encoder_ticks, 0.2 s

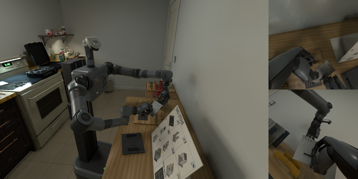R joints 46 61 -81 112 -55 -41 123, 565 -16 116, 67 38 -64, 56 32 77, 0, tips 17 38 108, 24 50 109, 6 45 63, -14 43 57. L joints 69 37 -45 79 84 -97 86, 622 42 187, -51 -54 -67, -63 -29 72, 27, tips 17 -25 124, 26 -69 125, 6 -69 125, -15 -70 121. Torso joints 669. Camera 667 -893 710, -25 87 -42, 96 28 2
2576,2739,1130,3322,1425,1577,3453,0,17,38,108,24,50,109,6,45,63,-14,43,57,2831,2468,1531,2945,3002,947,3025,27,17,-25,124,26,-69,125,6,-69,125,-15,-70,121,669

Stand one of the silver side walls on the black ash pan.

2576,2740,1131,3323,1424,1576,3454,0,23,56,97,23,32,93,6,45,63,-14,43,57,2813,2468,1527,2977,2994,957,3047,28,17,-25,124,25,-69,125,6,-69,125,-15,-69,121,669
